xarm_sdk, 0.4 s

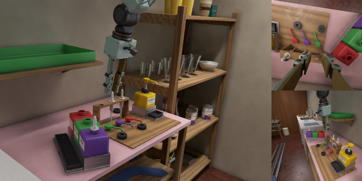R 971 -45 225, 19 1 -98, 0 100 1, 40. Base. Camera 158 827 580, 58 -76 -29, -78 -62 7
arm.set_servo_cartesian([970.9, -45.4, 225.2, 179.6, 10.7, -179.9])
arm.set_gripper_position(195)
base.move(0.0, 0.0, 0.0)

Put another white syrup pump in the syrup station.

arm.set_servo_cartesian([1013.3, -113.0, 220.5, 180.0, 11.4, -180.1])
base.move(0.1, 0.2, 0.0)
